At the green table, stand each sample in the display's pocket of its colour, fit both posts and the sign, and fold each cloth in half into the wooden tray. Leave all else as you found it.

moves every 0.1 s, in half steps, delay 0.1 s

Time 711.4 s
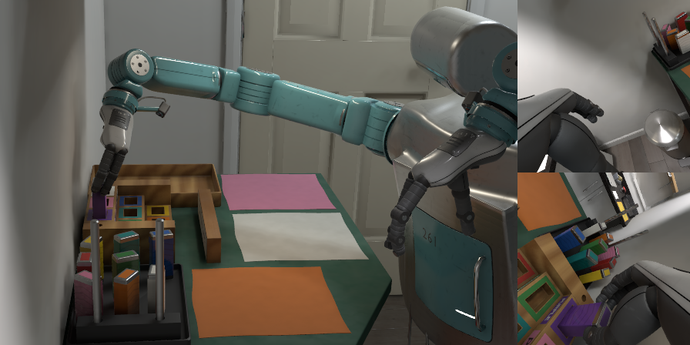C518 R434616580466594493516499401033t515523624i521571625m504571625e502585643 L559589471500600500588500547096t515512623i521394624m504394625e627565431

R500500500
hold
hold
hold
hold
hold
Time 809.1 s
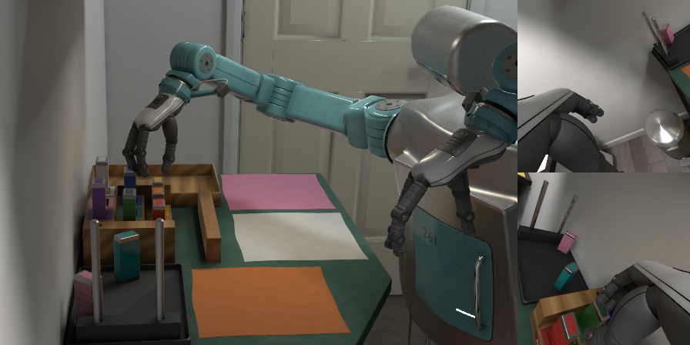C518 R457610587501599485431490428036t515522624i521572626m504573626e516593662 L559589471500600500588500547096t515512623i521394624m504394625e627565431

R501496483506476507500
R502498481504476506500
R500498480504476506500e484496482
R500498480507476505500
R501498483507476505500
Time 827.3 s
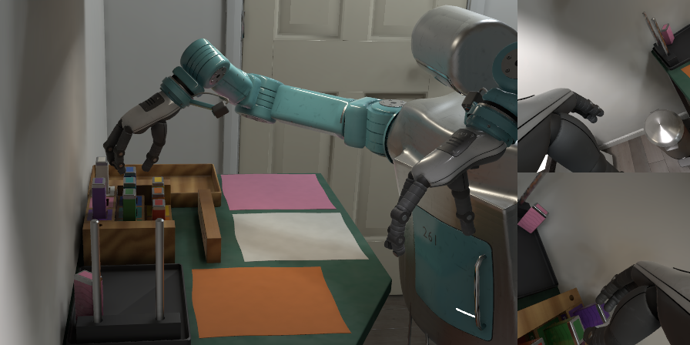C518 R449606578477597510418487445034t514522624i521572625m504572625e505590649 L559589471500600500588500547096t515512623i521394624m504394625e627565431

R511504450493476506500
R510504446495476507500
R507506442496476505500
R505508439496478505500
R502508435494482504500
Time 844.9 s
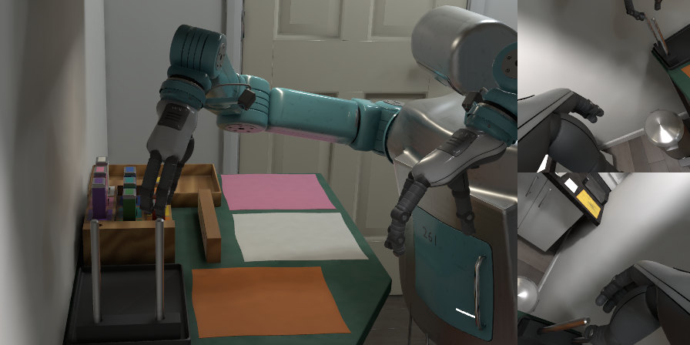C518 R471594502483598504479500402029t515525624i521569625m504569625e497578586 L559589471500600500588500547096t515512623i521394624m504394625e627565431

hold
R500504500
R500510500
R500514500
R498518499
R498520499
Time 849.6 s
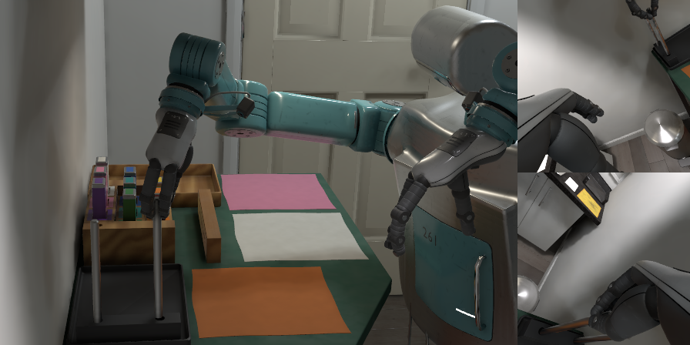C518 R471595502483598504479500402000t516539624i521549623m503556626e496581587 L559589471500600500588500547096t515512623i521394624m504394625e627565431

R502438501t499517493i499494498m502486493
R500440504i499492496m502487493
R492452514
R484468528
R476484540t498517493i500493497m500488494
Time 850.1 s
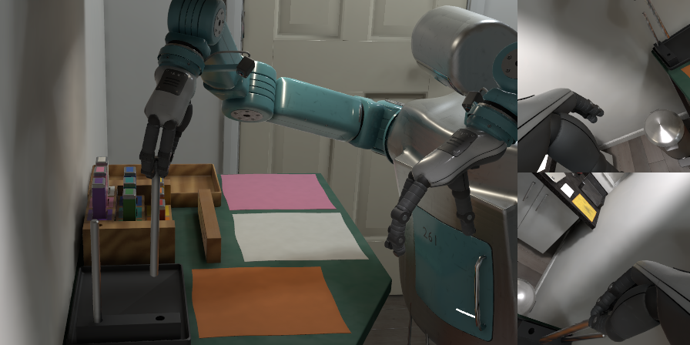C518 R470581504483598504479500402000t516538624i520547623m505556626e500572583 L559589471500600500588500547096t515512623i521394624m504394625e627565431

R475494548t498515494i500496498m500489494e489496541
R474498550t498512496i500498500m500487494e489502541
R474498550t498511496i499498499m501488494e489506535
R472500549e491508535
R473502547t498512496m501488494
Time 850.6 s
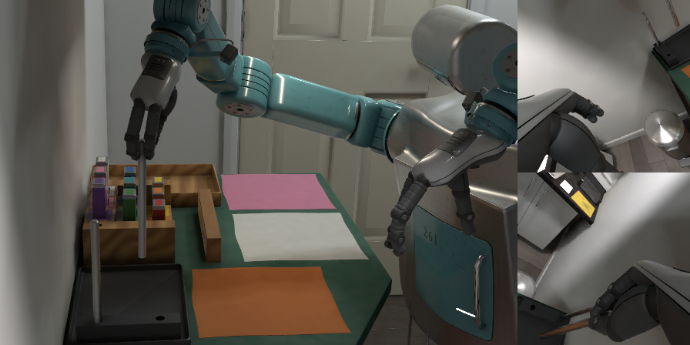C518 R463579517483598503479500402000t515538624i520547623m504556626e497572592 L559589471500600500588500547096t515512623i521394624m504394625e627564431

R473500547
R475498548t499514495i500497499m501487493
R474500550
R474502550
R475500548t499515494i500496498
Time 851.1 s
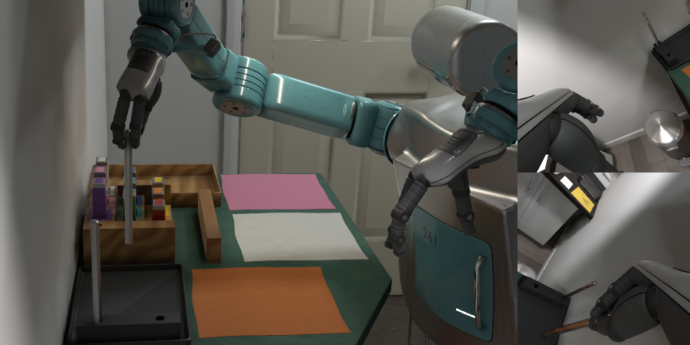C518 R456580530483598503479500402000t515537624i520546623m503556626e495574601 L559589471500600500588500547096t515512623i521394624m504394625e627565431

R475498548
R472500549
R472500549
R472500549
R475500548
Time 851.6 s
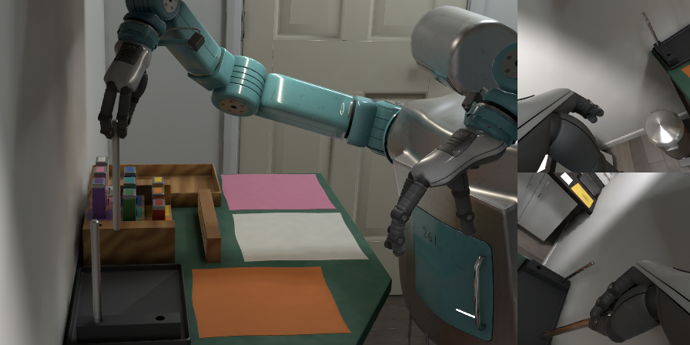C518 R449580543483598503479500402000t515537624i521546623m503555626e495575608 L559589471500600500588500547096t515512623i521394624m504394625e627565431

R475500548t498512496i500498499
R475498548e502494520
R472498549e504492521
R473498547i499498499
R475502548
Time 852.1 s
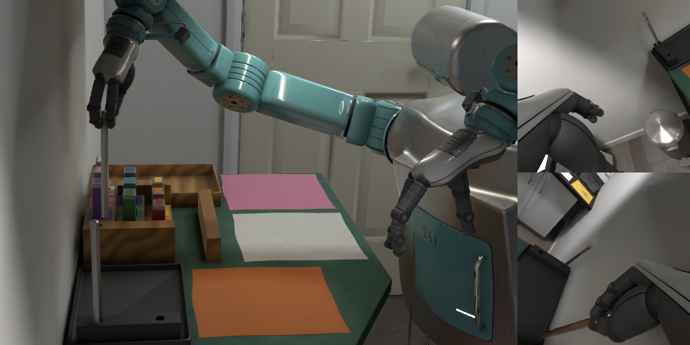C518 R442579556483598503479500402000t515537624i521546623m503555626e495575614 L559589471500600500588500547096t515512623i521394624m504394625e627565431

R475502548
R477506544
R481514533
R489520519
R497520507t498514495i500497499
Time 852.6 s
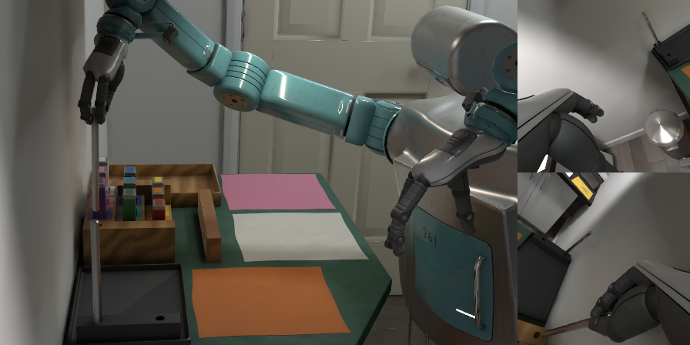C518 R436582567483598503479500402000t515537624i520546622m503555626e495575618 L559589471500600500588500547096t515512623i521394624m504394625e627565431

R499512502
hold
hold
hold
R504504495
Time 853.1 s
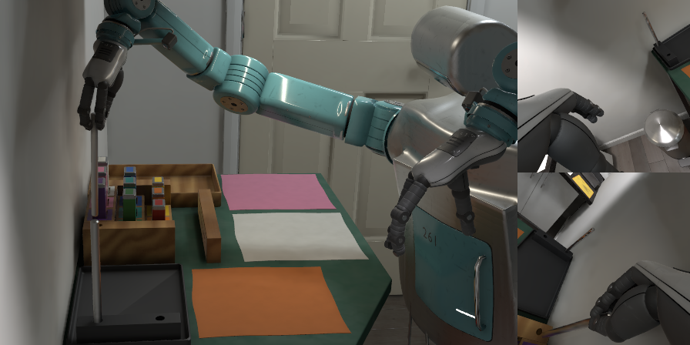C518 R436584567483598504479500402000t515537624i521546623m503555626e495577620 L559589471500600500588500547096t515512623i521394624m504394625e627565431

R507508494499500497500
R506510496
R503508499
R500508500
R500508500
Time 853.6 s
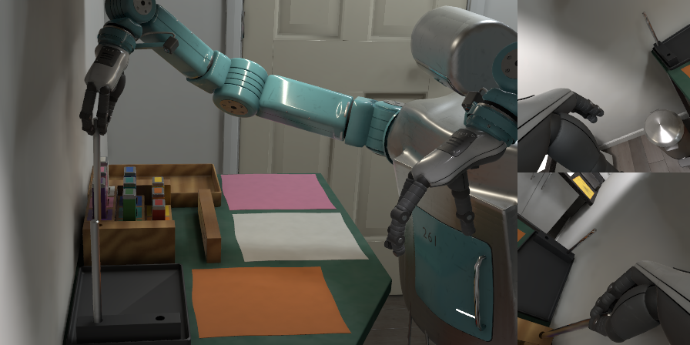C518 R437586566484599503479500402000t515537624i521546623m503555626e495578620 L559589471500600500588500547096t515512623i521394624m504394625e627565431

hold
hold
hold
hold
R500502500
hold
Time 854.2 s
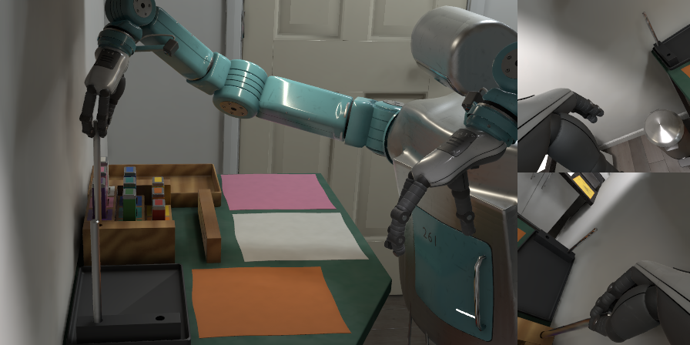C518 R437587566484599503479500402000t515537624i521546623m503555626e495579621 L559589471500600500588500547096t515512623i521394624m504394625e627565431

R500506500498500499500
R500506500
R499506502499500497500
R497506501
R497508501
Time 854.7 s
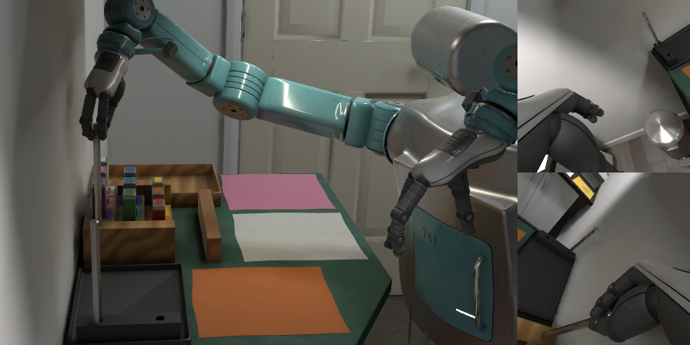C518 R437588567485599502479499402000t515537624i521546623m503555626e495580621 L559589471500600500588500547096t515512623i521394624m504394625e627565431

R499510502
R500512500
R500512500
R500510500
R500510500
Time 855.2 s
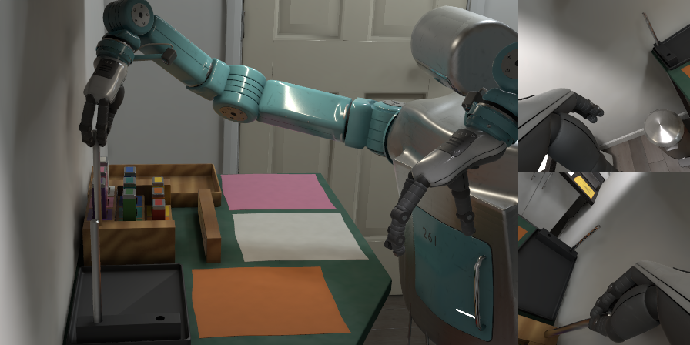C518 R437591567485599502479499402000t515537624i521546623m503555626e495582622 L559589471500600500588500547096t515512623i521394624m504394625e627565431

R500512500
R500512500
R500510500
R500510500
R500512500
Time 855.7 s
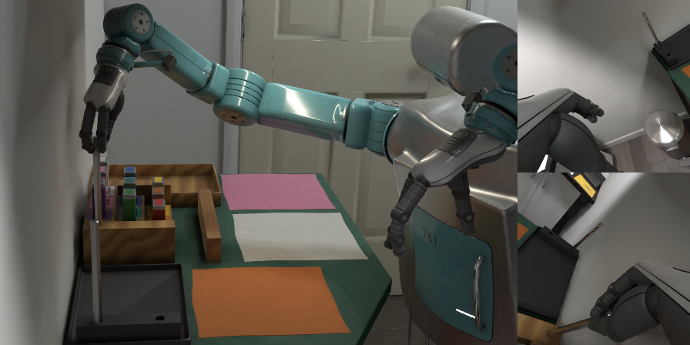C518 R437594567485599502479499402000t515537624i521546623m503555626e495584623 L559589471500600500588500547096t515512623i521394624m504394625e627565431

R500512500
R500510500
R500510500
R500512500
R500512500
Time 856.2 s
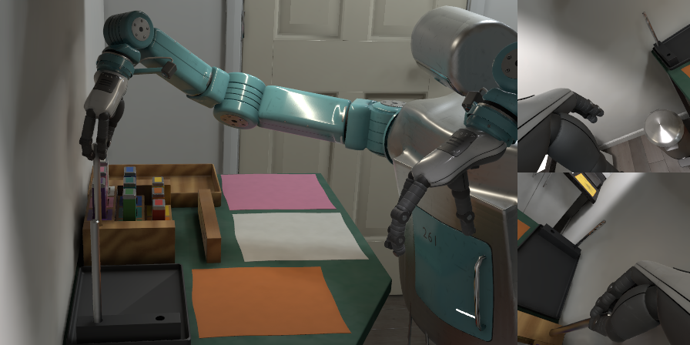C518 R436597567485599502479499402000t515537624i521546623m503555626e495586624 L559589471500600500588500547096t515512623i521394624m504394625e627565431

R500512500
R500508500
hold
hold
hold
R500504500e502496505
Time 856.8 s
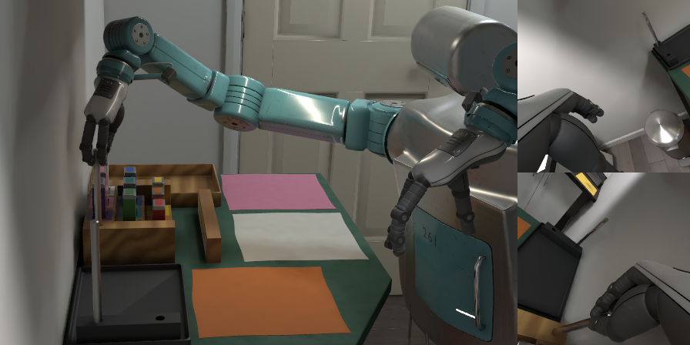C518 R436600567485599502479499402000t515537624i521546623m503555626e495588625 L559589471500600500588500547096t515512623i521394624m504394625e627565431

R500508500
R502508501
R500510500
R500512500t497515495i500496498m501486493
R499516502t498517494i499495497m502486492
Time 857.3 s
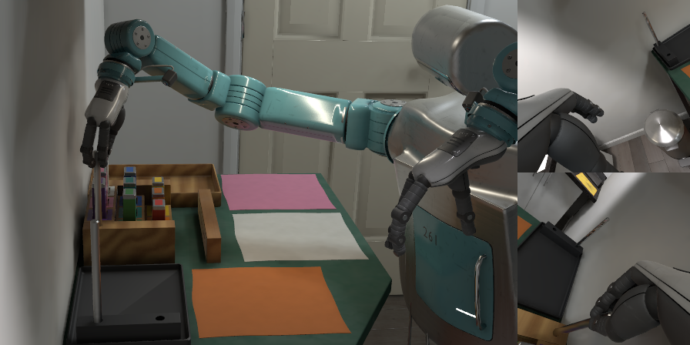C518 R437601567485599502479499402000t515537624i521546623m503555626e495588627 L559589471500600500588500547096t515512623i521394624m504394625e627565431

R497500501i499494497m502486492
R497498501501500498500
Rt498518493i500496498
Rm504485492
hold
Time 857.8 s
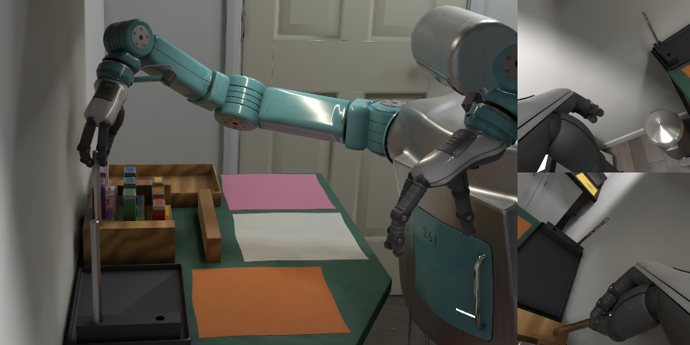C518 R437601567485599502479499402000t514538624i520544622m501554625e495588626 L559589471500600500588500547096t515512623i521394624m504394625e627565431

hold
R500504500t498510497i500500501m504489495
R500508500t499507498i500502501m504492496
R500514500
Rt499510497i500500499m502490496
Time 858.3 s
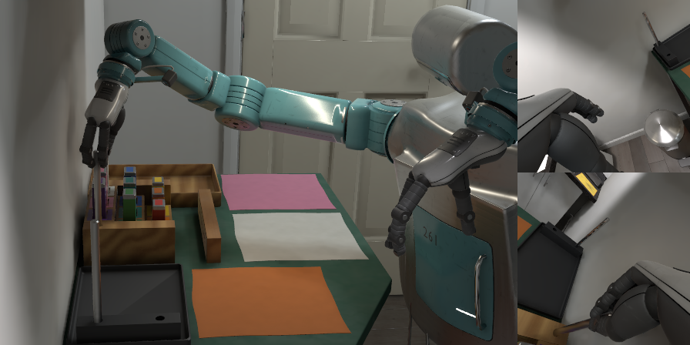C518 R437601567485599502479498402000t514536625i521546623m503555626e495588626 L559589471500600500588500547096t515512623i521394624m504394625e627565431

R497514501t499513495i500498499
R497514501t499515495i500497499m501490496
Rt500517494i499496499m501489495
R499514502t500519493i499495498m501488494
R497516501i499494497m501487493
hold
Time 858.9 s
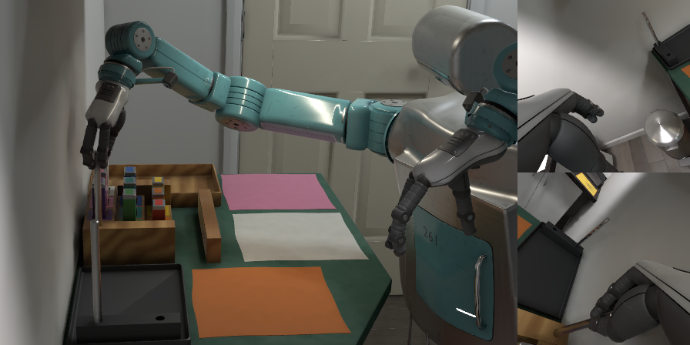C518 R437601567485599501479498402000t514537624i520546623m503555626e495588627 L559589471500600500588500547096t515512623i521394624m504394625e627565431

Rt501519493
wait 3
R499512502
R499510502
R497508503
R497506501
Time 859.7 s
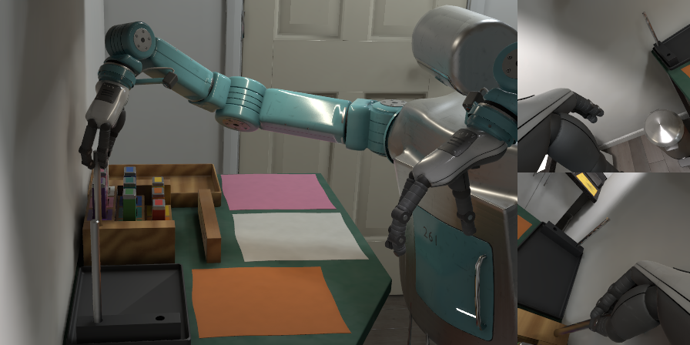C518 R437601567485599502479498402000t514537624i520545622m501554625e495588627 L559589471500600500588500547096t515512623i521394624m504394625e627565431

R499504502
hold
R499502502
hold
R498502499t500520493m504487494
Rt499518493i500496498m504488494
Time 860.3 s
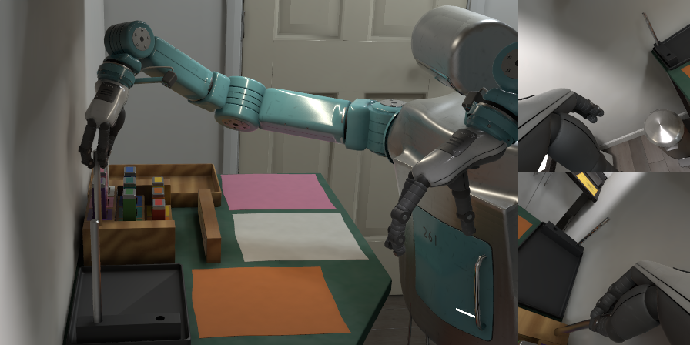C518 R437601567485599502479499402000t514537624i520545622m501554625e495588627 L559589471500600500588500547096t515512623i521394624m504394625e627565431

Rt499519493i500495498
Rm500488494
hold
Rt500520493m500487494
hold
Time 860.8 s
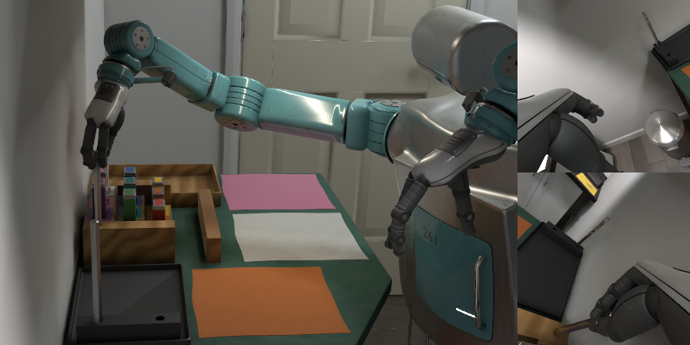C518 R437601567485599502479499402000t513536624i520544622m504555626e495588626 L559589471500600500588500547096t515512623i521394624m504394625e627565431

hold
R500502500
R500500500
R500498500
hold
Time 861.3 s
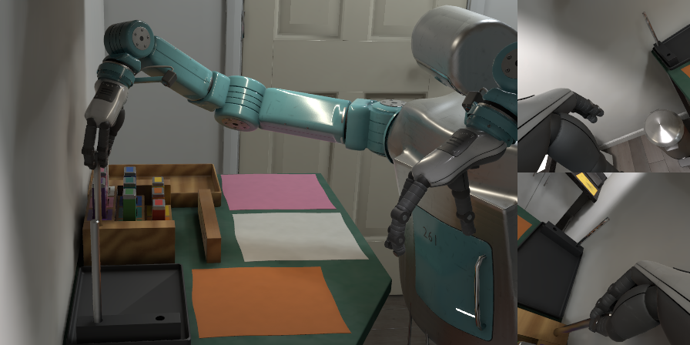C518 R437601567485599502479499402000t513536625i520544622m505556626e495588626 L559589471500600500588500547096t515512623i521394624m504394625e627565431

R500496500
R500494500t501520493m500486493
R500494500
R500496500
hold
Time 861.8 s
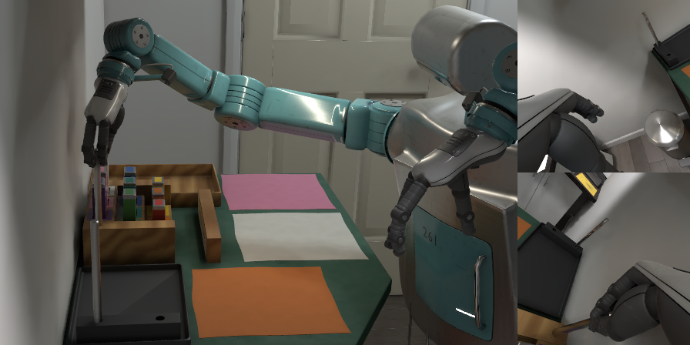C518 R437600567485599502479499402000t514536625i520544622m505556626e495587626 L559589471500600500588500547096t515512623i521394624m504394625e627565431

hold
Rt502520492
hold
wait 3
R500502500
R500504500
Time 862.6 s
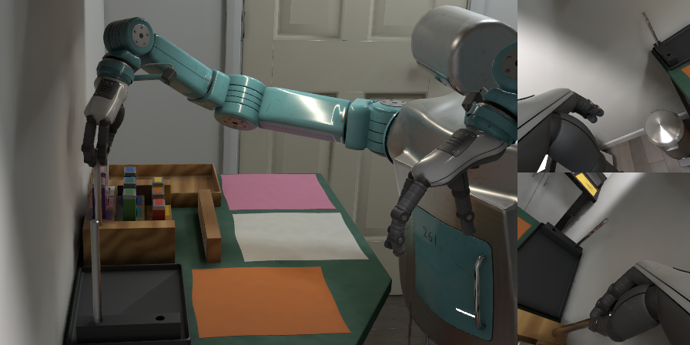C518 R437600567485599502479499402000t514536625i520544622m505556626e495587626 L559589471500600500588500547096t515512623i521394624m504394625e627565431

R500506500
hold
R500504500
R500504500t503520492m500486492
R500506500
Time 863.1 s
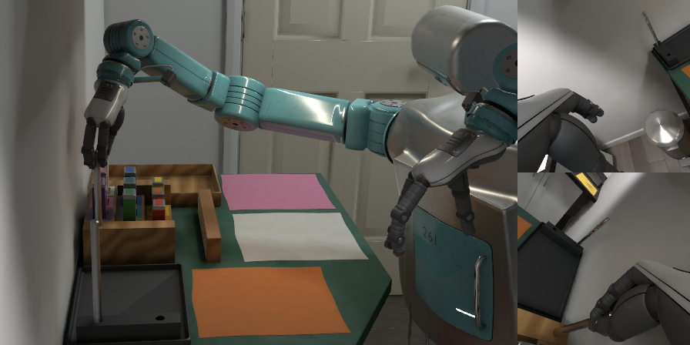C518 R437601567485599502479499402000t514536625i520544622m505556626e495588626 L559589471500600500588500547096t515512623i521394624m504394625e627565431

hold
R500500500
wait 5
Rt503515495i500497498m500490495
Rt501505499i500499500m500496499
Rt500499500i500501500m500501500
Rt500499500i500501500m500501500
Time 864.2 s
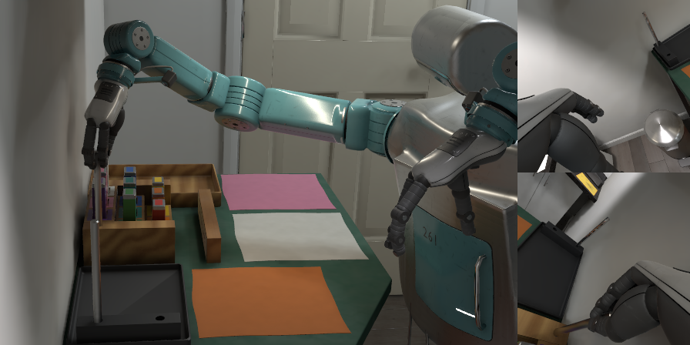C518 R437601567485599502479499402000t515536625i520544622m505555626e495588626 L559589471500600500588500547096t515512623i521394624m504394625e627565431

Rt499498499i500503500m500502499
Rt500498499i500504500m500502499
Rt500495499i500510501m500505499
Rt501491500i500519503m500510500
Ri501519503m499510500
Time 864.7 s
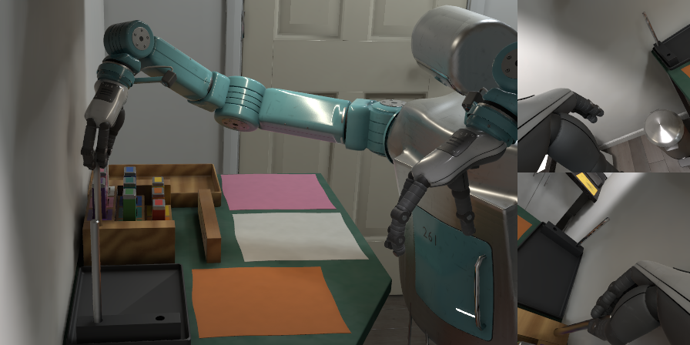C518 R437601567485599502479499402007t514532624i520549622m505559625e495588626 L559589471500600500588500547096t515512623i521394624m504394625e627565431

hold
Ri501506501
Ri500503500
Ri500502500
hold
hold
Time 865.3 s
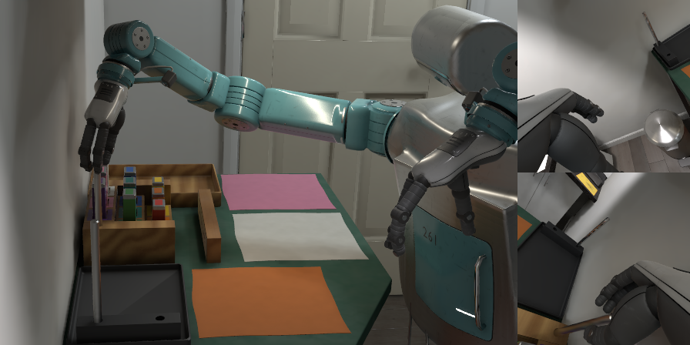C518 R437601567485599502479499402030t515524624i521569625m504569625e495588626 L559589471500600500588500547096t515512623i521394624m504394625e627565431

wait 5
R499498502
R499492502
R500484500
R501474498
R500464500
R500452500
